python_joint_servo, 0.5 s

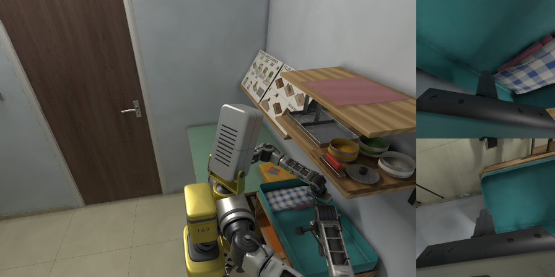R joints 84 55 -70 129 89 -104 72, 359 -201 969, 13 -4 -99, -1 100 -4, 0. L joints 81 23 -92 81 61 -79 88, 566 111 844, 35 12 -93, -44 90 -5, 0. Torso joints 364. Base. Camera -109 -663 1826, 11 84 -53, 99 -16 -5
right.servo_j([1.467, 0.959, -1.224, 2.245, 1.550, -1.813, 1.248])
right.gripper.move(0.000)
left.servo_j([1.419, 0.401, -1.607, 1.416, 1.073, -1.387, 1.543])
left.gripper.move(0.000)
torso.move(0.364)
base.move(0.000, 0.000, 0.000)

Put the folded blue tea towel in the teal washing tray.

right.servo_j([1.466, 0.958, -1.225, 2.245, 1.549, -1.812, 1.249])
left.servo_j([1.430, 0.422, -1.631, 1.323, 1.155, -1.249, 1.136])
